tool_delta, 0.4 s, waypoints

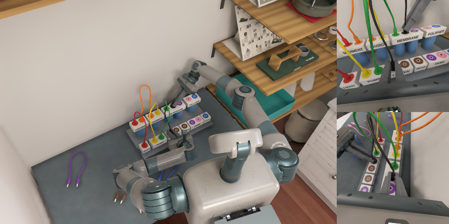R 80 1413 1190, -51 79 -34, -55 0 84, 13. L 62 1485 1041, -35 47 81, 92 0 40, 13. Base. Camera 1559, 3 78 62, 100 -3 0

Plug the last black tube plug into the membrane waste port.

R500499497499500500515 L500499497501501499515 B500500500
